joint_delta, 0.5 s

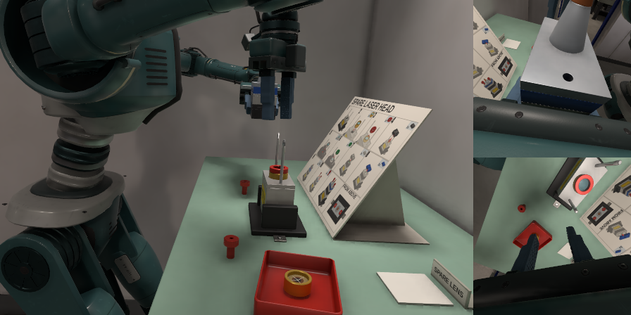R joints 103 32 -83 118 -76 100 -51, 353 -89 245, 4 -6 -100, 66 75 -2, 46. L joints 90 83 -100 124 -25 48 -82, 344 155 228, 0 -94 -34, -100 -1 1, 56. Torso joints 420. Base. Camera 276 -717 304, 1 97 -22, 100 0 5

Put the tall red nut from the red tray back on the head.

R476598543558513518256500 L500291499506433300623484 B500500500
